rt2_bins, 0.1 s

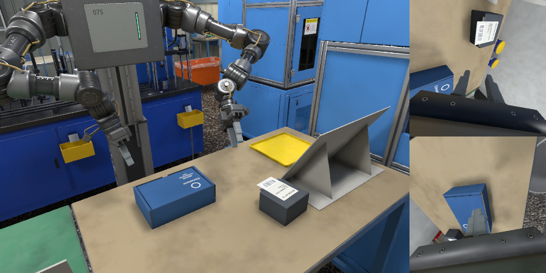R 450 -93 168, 30 23 -93, -94 -8 -32, 0. L 573 259 204, 72 -20 -67, 69 6 72, 35. Base. Camera 1286 -210 633, -81 39 -43, 45 89 -4

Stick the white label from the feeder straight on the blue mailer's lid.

0 128 128 128 128 128 128 255 130 137 126 130 109 129 174 128 128 128
